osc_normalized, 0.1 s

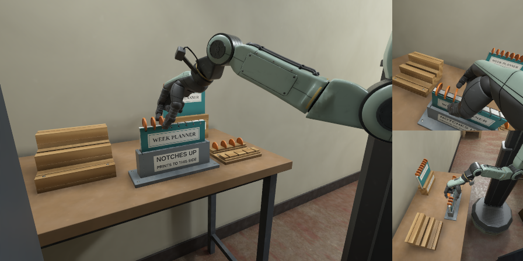R 352 -463 976, 42 -11 -90, -1 -99 12, 30, tips 19 22 149, 19 90 150, 8 52 88, -13 49 78. Base. Camera 556 127 1112, -45 -85 -27, -88 47 -1

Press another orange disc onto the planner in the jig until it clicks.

[0.000, 0.000, 0.009, 0.000, 0.000, 0.000, 0.25, -0.001, -0.019, -0.001, -0.002, 0.020, 0.000, 0.000, 0.000, 0.000, 0.000, 0.000, 0.000, 0.000, 0.000, 0.000]
